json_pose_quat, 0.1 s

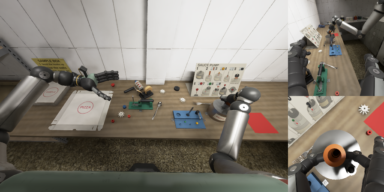R 547 -597 1011, 41 -37 -83, -66 -75 1, 26, tips 0 -25 129, 23 87 141, 0 19 130, -23 84 143. L 493 170 1218, -7 -99 -14, -98 9 -15, 126, tips 0 76 145, 23 -74 147, 0 -74 147, -23 -74 147. Base. Camera 132 1 1559, 65 1 -76, 1 -100 0
{"right": {"position": [0.547, -0.597, 1.011], "rotation": [0.108, 0.897, -0.334, 0.269], "gripper": 0.026, "thumb": [0.000, -0.025, 0.129], "index": [0.023, 0.087, 0.141], "middle": [0.000, 0.019, 0.130], "ring": [-0.023, 0.084, 0.143]}, "left": {"position": [0.493, 0.170, 1.218], "rotation": [0.443, 0.471, -0.590, 0.484], "gripper": 0.126, "thumb": [0.000, 0.076, 0.145], "index": [0.023, -0.074, 0.147], "middle": [0.000, -0.074, 0.147], "ring": [-0.023, -0.074, 0.147]}, "base": [0.000, 0.000, 0.000]}

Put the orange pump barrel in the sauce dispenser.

{"right": {"gripper": 0.012, "thumb": [0.000, -0.022, 0.128], "middle": [0.000, 0.014, 0.129], "ring": [-0.023, 0.087, 0.141]}}
